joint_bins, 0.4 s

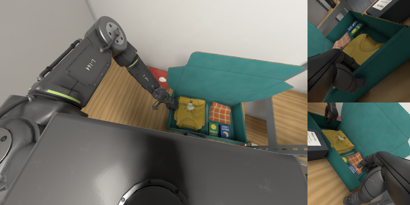R joints 29 126 -121 126 57 43 -4, 107 -434 987, 17 5 -98, 94 30 18, 66, tips 13 0 104, 18 78 106, 3 78 105, -11 78 102, -24 80 90. L joints 91 2 -147 98 -49 -7 135, 359 -59 864, 0 -3 -100, 4 100 -3, 5, tips 13 -32 103, 17 -50 105, 3 -50 104, -11 -49 103, -23 -49 92. Torso joints 844. Base. Camera 111 8 1490, 40 7 -91, 18 -98 0

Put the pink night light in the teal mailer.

128 128 128 128 128 128 128 208 128 128 128 128 128 128 128 128 128 128 128 128 128 128 128 128 132 128 129 126 129 127 0 129 127 128 128 129 127 128 128 128 128 127 128 127 127 128 128 128 128 128
